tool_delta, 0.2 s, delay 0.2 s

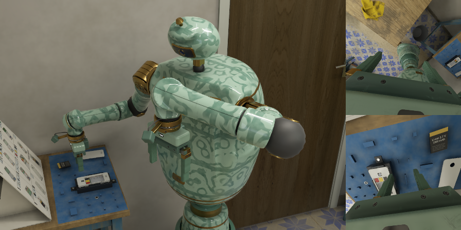R -398 1008 1524, 0 100 0, -36 1 93, 53. L -15 638 952, 0 100 0, -69 0 72, 110. Base. Camera 1074, 0 45 89, 100 1 0

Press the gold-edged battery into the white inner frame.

R541579501499500495500 L500500500 B500500500
